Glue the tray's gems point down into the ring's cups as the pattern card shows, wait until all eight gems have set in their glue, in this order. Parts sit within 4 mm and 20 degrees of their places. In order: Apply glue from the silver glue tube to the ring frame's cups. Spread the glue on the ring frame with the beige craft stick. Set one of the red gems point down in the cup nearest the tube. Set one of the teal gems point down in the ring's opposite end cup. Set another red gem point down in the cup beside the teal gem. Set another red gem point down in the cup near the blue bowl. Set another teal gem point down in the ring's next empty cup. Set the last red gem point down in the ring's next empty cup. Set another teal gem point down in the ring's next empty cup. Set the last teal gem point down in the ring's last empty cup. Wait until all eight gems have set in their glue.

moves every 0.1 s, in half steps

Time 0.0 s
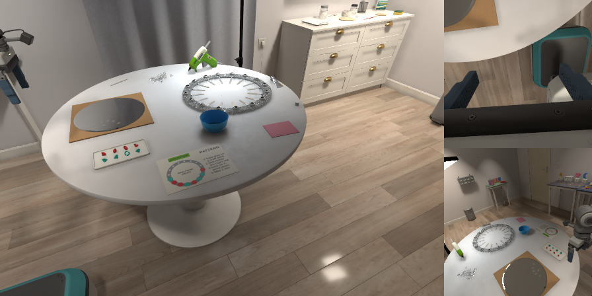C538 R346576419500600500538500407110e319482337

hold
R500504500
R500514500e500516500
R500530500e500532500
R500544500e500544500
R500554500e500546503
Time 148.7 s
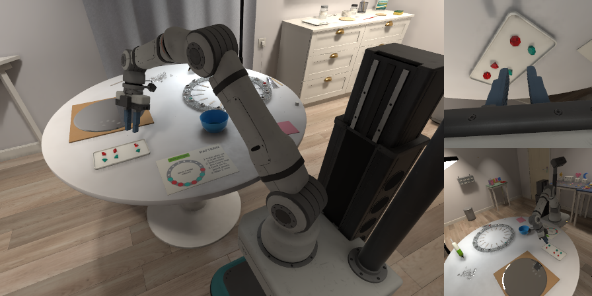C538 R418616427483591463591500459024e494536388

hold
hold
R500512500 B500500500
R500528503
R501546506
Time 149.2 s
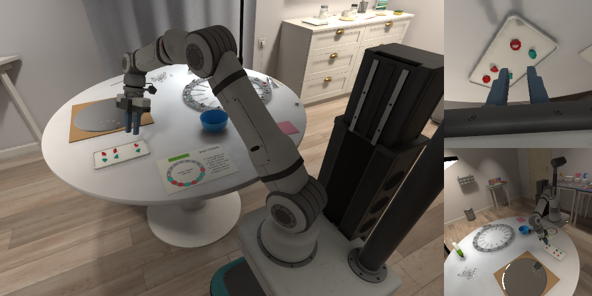C538 R418619427483591463591500459024e494536388

R501554508
R501550506500502500500
R500536503
R502518501
hold
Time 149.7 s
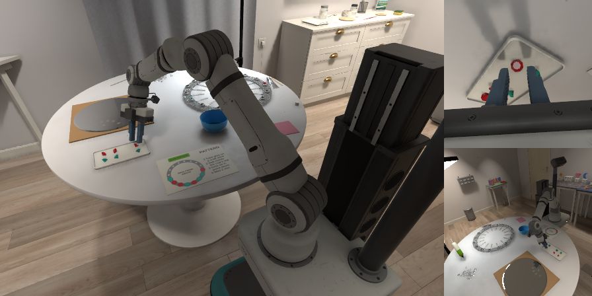C538 R419629428483591463591500458024e492539391

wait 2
R498502499500498500500
R498506499500496500500
R497510498500496500500
R498510496500496500500
R500510497500496500500
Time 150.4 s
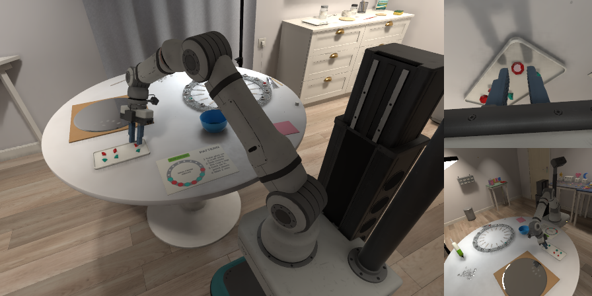C538 R418630428484591463592500460024e491540391

R500510500
R500508500
R500506500
R500506500
R500506500
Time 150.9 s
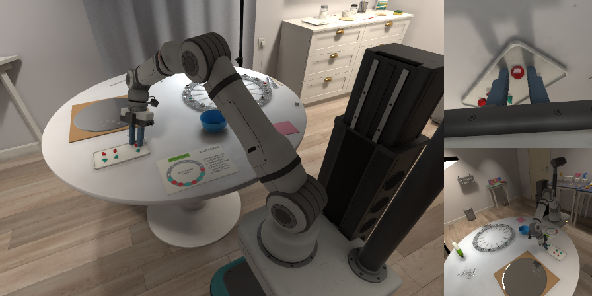C538 R418632427484591463592500461024e491541392

R500506500
R500506500
R500500500
hold
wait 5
R500498500500500500491
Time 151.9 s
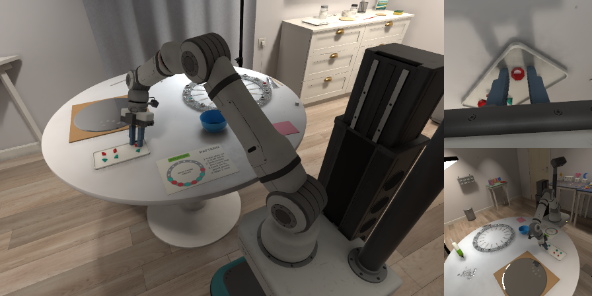C538 R418633427484591463592500461024e491541392

hold
hold
R500500500500500500496
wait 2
R502484504
R507464508501500498500
R516436519505502496500
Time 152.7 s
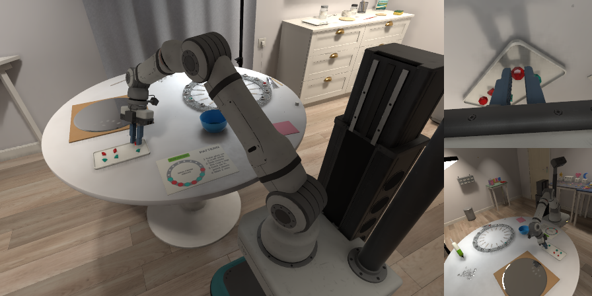C538 R419631428484591463592500461017e491540391

R528422533510506490500
R546424559516508485500
R562438581520510483500
R576464596524512481500
R580484601528514478500
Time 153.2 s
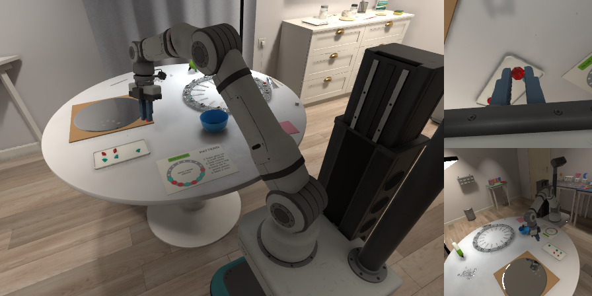C538 R431614444493597477589495454017e498536391

R580498601532514476500
R580500601532514476500
R580500601534514478500
R579502602534516478500
R579502602534514480500
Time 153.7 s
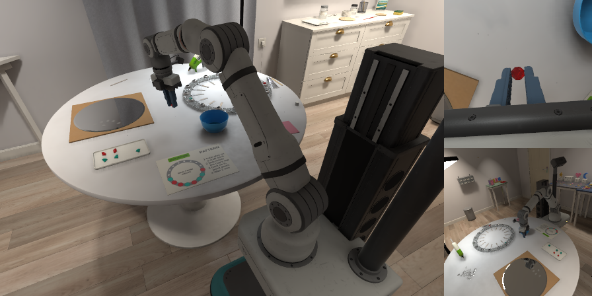C538 R449613467509600501582493443017e502536396

R580502604533514482500
R582504605532512484500
R580512601529512484500
R569528588524508488500
R554540572518506493500
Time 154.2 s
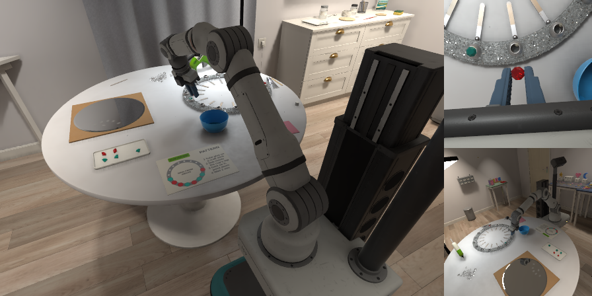C538 R471615494526593526573498432017e505540402

R534546545511502495500
R518538523
R505524506
hold
hold
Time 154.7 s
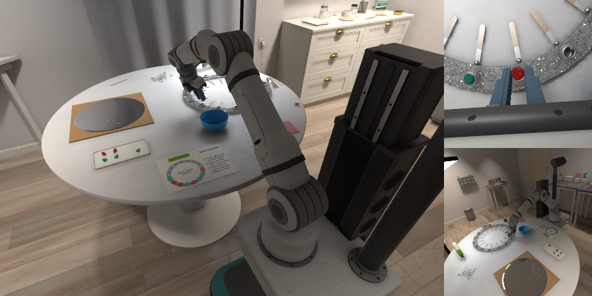C538 R476623500528591530573500431017e505543406

hold
hold
R498508499
R498518496
R498524496
R498522496
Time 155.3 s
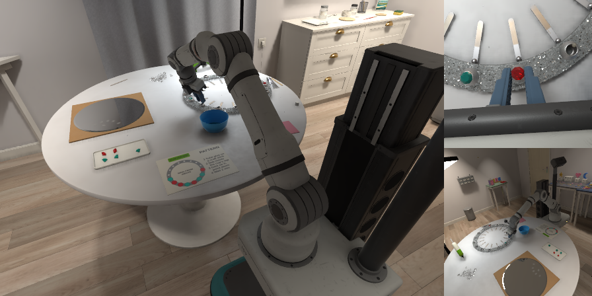C538 R475626500528591530573500432017e505543406

R500516497
R500512500
R500508500
R500504500500500500510
R500504500500500500507
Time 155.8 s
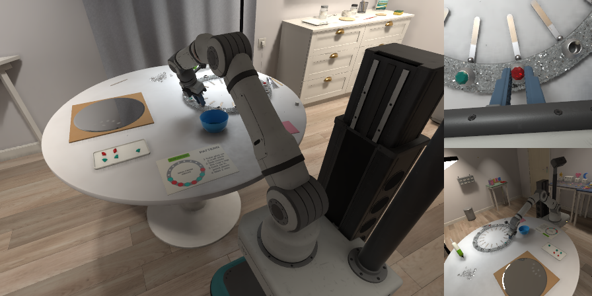C538 R475628499528591530573500432017e505544407

hold
hold
hold
hold
R498482496
R494464491498498499500
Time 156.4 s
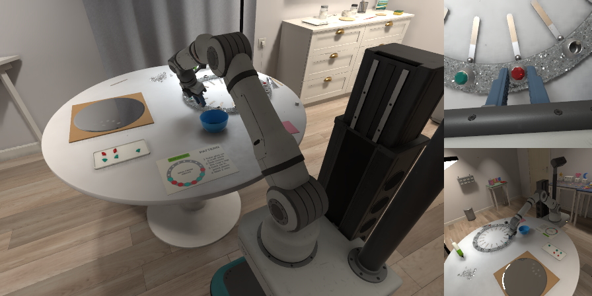C538 R475628499528591530573500431024e505544407

R481442479496492499500
R466434465491484498500
R445438443487474498500
R430458424481468499500
R421478412480462500500
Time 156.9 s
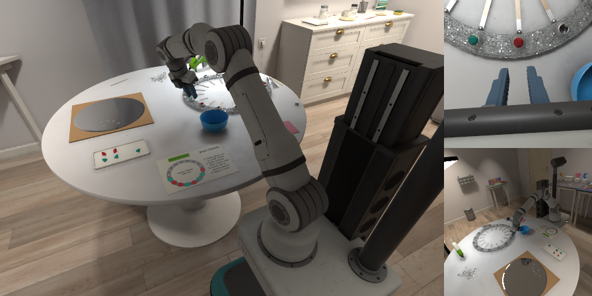C538 R465614488524593526583494445024e503538399

R419492411478458499500
R421498412478454499500
R421502415479452502500
R421500415480452503500
R421500415480452503500
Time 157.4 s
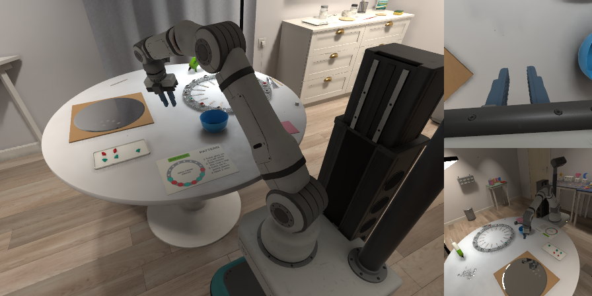C538 R447613468516597518597488479024e498535390

R420500416480450503500
R423500416481450506500
R422500413482452507500
R421500412485454507500
R417500410487456508500
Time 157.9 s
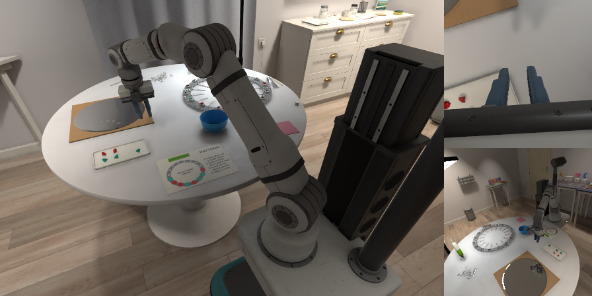C538 R425613445506600507596492527024e493535384

R416500411487460508500
R423504416490466507500
R430506424494474505500
R447512441495484504500
R464516461
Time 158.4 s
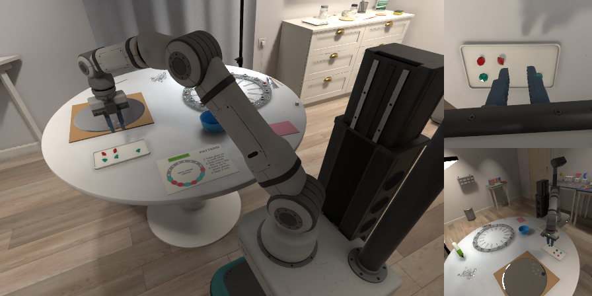C538 R407614425500600500586499552024e485537378

R483512483499498502500
hold
hold
hold
hold
